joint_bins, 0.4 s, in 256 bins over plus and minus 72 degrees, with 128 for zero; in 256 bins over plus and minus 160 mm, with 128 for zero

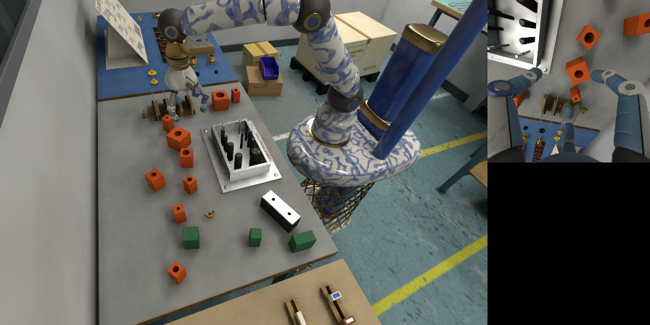R joints 0 32 -18 75 10 75 -5, 574 -109 172, -1 0 -100, 97 -23 -1, 83, tips 0 -54 147, 41 24 146, -41 24 146. Torso joints 528. Base. Camera 653 561 705, -26 -59 -77, -94 33 7

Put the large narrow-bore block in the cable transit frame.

127 142 121 124 137 120 168 156 128 133 127 127 128 128 129 128 128 128 128 128 128
